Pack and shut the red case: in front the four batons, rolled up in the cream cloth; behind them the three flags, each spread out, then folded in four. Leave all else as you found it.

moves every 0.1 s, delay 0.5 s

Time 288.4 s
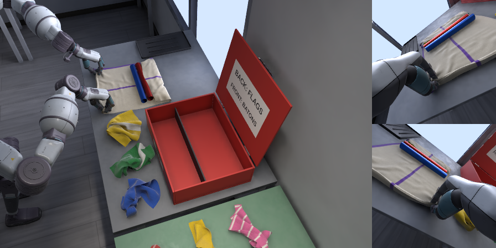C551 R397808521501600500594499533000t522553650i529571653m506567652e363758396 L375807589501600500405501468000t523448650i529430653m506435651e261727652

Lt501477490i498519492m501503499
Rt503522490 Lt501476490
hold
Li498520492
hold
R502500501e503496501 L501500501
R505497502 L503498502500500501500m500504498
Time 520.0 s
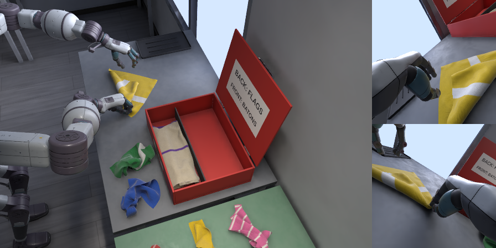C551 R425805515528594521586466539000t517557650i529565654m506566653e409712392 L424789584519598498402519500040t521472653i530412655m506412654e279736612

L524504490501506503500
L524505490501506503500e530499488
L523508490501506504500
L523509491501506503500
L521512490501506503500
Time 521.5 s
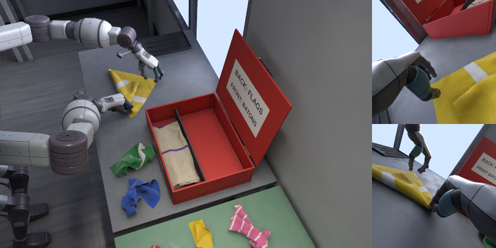C551 R425805515527594521586466539000t517557650i529565654m506566653e409712392 L453801572502600499405502530040t521472653i530412655m506412654e316741595

hold
L501503501
L501506502
L502508503
L502507504
L502507503
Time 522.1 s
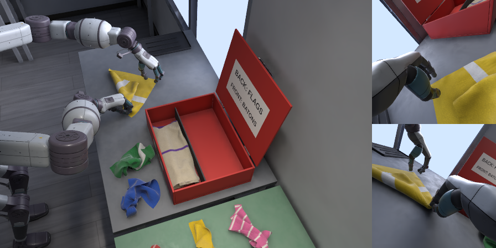C551 R425805515527594522586466539000t517557650i529565654m506566653e409712392 L453801572502600499405502530040t521472653i530412655m506412654e316741595

L502507502
L501506501
L501504501
L500503500
L500502500
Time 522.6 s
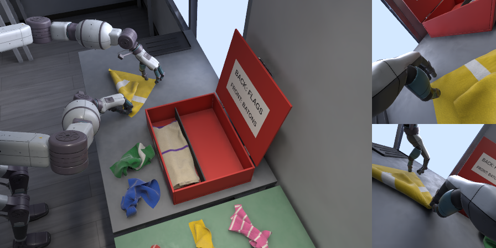C551 R425805515527594521586466539000t517557650i529565654m506566653e409712392 L454804573502600499405502530040t521472653i530412655m506412654e317743594

L500503499
L500504500
hold
Lt501501500
hold
hold
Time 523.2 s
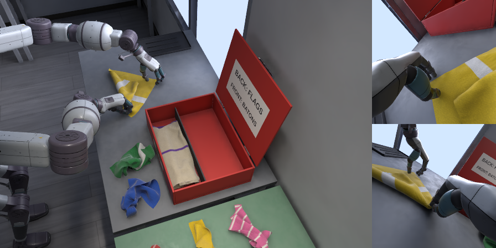C551 R425805515528594522586466539000t517557650i529565654m506566653e409712392 L454806574502600500405502530040t521472653i530412655m506412654e317744594

Lt502501500
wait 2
L500503499
L500502499t501500500i500502500m500501500
Lt501498500
Lt501491499i500506499m500503499
Lt502483497i500510498m500505499
Lt501484497i500509498m500505499
Lt501488497i500508498m500505499
Lt499512503i500493502m500499501
Lt499512503i500493502
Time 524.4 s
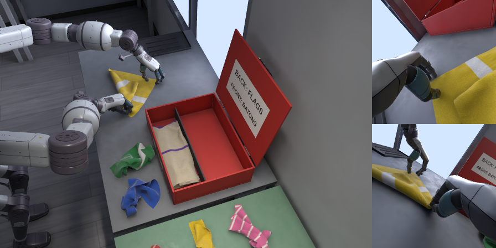C551 R425805515528594522586466539000t517557650i529565654m506566653e409712392 L454806574502600500405502530036t521470653i530415654m506413654e317744593

Lt499512503i500493502m500499501
Lt499503501i500500501
Lt500499500i500501500m500500501
Lt500493499i500505499m500502500
Lt501484496i500510497m500505498
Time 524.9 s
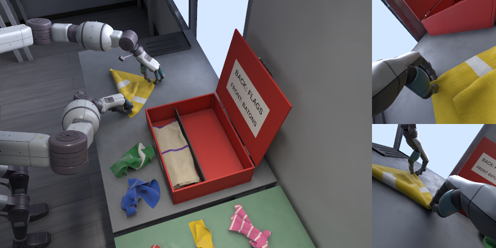C551 R425805515528594522586466539000t517557650i529565654m506566653e409712392 L454806574502600500405502530026t522463652i530418654m506416654e317744593

Lt502476493i500515496m500508497
Lt502480493i500512496m500507497
Lt501494498i500504499m500503499
Lt501496499i499504499m500502500
Lt500498500i499503499
Lt501493498i500507498m500503500
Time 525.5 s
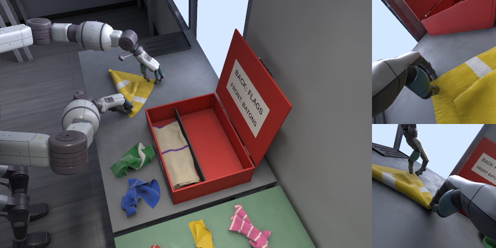C551 R425805515528594522586466539000t517557650i529565654m506566653e409712392 L454806574502600500405502530012t522455651i530424653m506420653e317744593

Lt501494498
Lt501496499i500506499
Lt500499501i500504500m500500501
Lt500501501i500502500m500499501
Lt500503502i500501500m500499501
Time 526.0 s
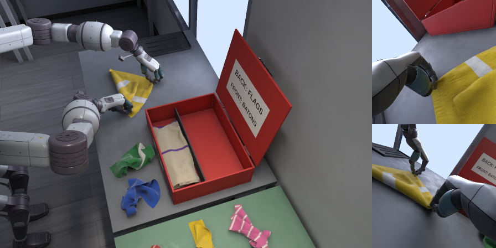C551 R425805515528594522586466539000t517557650i529565654m506566653e409712392 L454807574502600500405502530000t522446649i529428652m506426652e317744593

Lt500504502i500499500m500499501
Lt500505502i500498501
Lt500504501
Lt499511502i500496501m500498501
Lt499512502i500495501
Lt499512502i500495501
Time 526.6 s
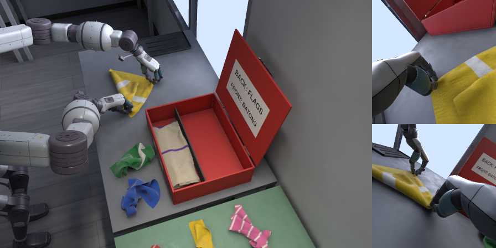C551 R425805515527594522586466539000t517557650i529565654m506566653e409712392 L454807574502600500405502530001t522449651i530430653m506426653e317744594

Lt500509501i500498500
Lt500507501
Lt500505501i500501500
hold
L500501501t500503501
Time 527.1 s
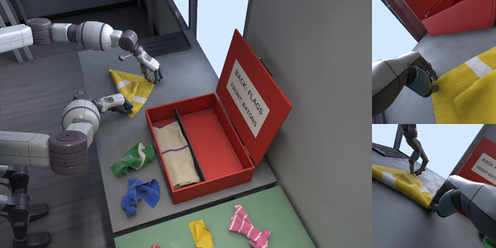C551 R425805515528594522586466539000t517557650i529565654m506566653e409712392 L454806574502600499405502530015t521459653i530424655m506424654e317744593

L500499501t500502501
L500497500t500501501
L500495500t500499501
L500495500t500500499i500497500m500496500e500495502
L499497501499500499500t500499499
L499499501499500498500t500499499m500498500
Lt500502500i500496500m500496500
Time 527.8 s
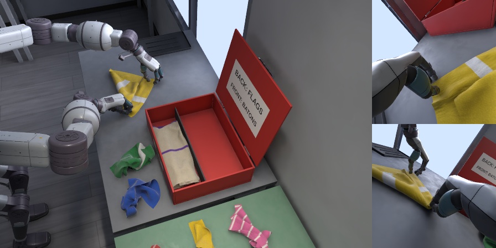C551 R425805515527594522586466539000t517557650i529565654m506566653e409712392 L454806574502600500405502530020t521465654i530424655m506424654e317744594

L499501501t500503500i500496500
hold
hold
hold
Lt500502500i500498500m500498500
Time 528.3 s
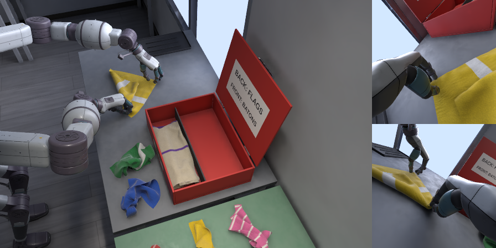C551 R425805515527594522586466539000t517557650i529565654m506566653e409712392 L454804574504600499405504530023t521464653i530420655m506420654e316743595

Lt500503500i500497500m500497500
Lt500503500m500497500
hold
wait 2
L499500500t500502500i500498500m500498500
L499500501t500504500i500496500m500497500
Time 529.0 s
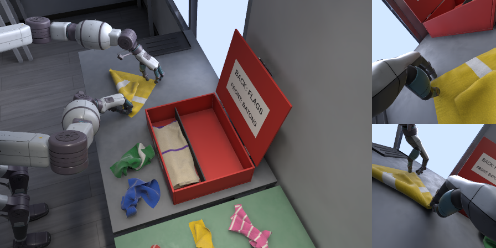C551 R425805515527594522586466539000t517557650i529565654m506566653e409712392 L454804574504600499405504530035t521470653i530415655m506414654e316743595

L499500501
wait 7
L500501500
L500503500
L500505500
L500506500
L500505500
L500504500
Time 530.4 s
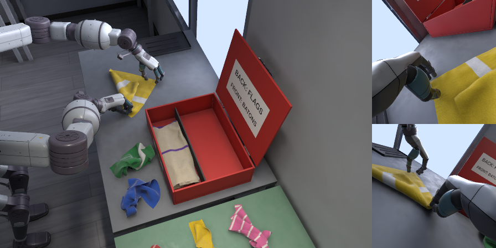C551 R425805515527594522586466539000t517557650i529565654m506566653e409712392 L454804574504600499405504530042t521473653i530411655m506411654e315743595

Lt501500500
hold
hold
hold
L500504500500500501500
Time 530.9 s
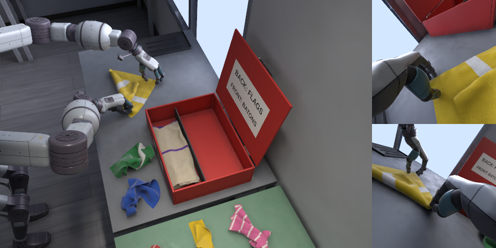C551 R425805515528594522586466539000t517557650i529565654m506566653e409712392 L454806574504600499405504530042t521473653i530411655m506411654e316744594

L500504500500500502500t501498500i500502500m500501500
L500503500t501497500
L499503500t501491499i500505499m500503499
L498503500500500499500t502483497i500510498m500506499
L498503500t502476494i499515497m500508498
L498502500t502478494i499514497m500509498
L498501501500500499500t501488497
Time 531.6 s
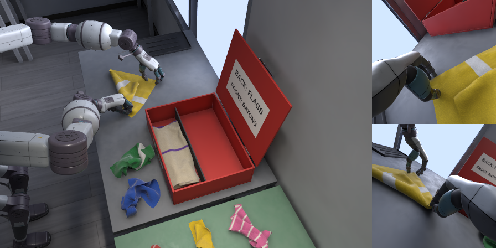C551 R425805515528594522586466539000t517557650i529565654m506566653e409712392 L454806574501600499405502530041t521473653i530412655m506411654e317743594

Lt500499501i500502500m500504500
L498500501500500499500t499504502i500500501m500501501
L498500501499500499500t499507502i500498501m500499501
L498500501499500499500t499511503i501495502m500498501
L498500500t499513503i501493502m500497501
